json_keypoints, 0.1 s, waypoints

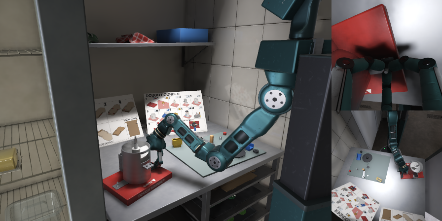R 427 344 35, -7 11 -99, -29 -95 -8, 10, tips 0 -14 136, 11 6 136, -12 7 136. Base. Camera -501 546 601, 92 -26 -29, -27 -96 -1
{"arm": {"points": [436.0, 331.2, 154.3, 431.5, 358.3, 36.5, 422.8, 329.8, 34.1], "thumb": [0.0, -13.6, 136.1], "index": [11.1, 6.4, 135.7], "middle": [-11.6, 6.7, 136.4]}, "base": [0.0, 0.0, 0.000]}

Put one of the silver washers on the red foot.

{"arm": {"points": [435.6, 331.5, 154.4, 431.5, 357.9, 36.6, 422.8, 330.5, 34.3]}, "base": [0.6, 0.0, 0.000]}
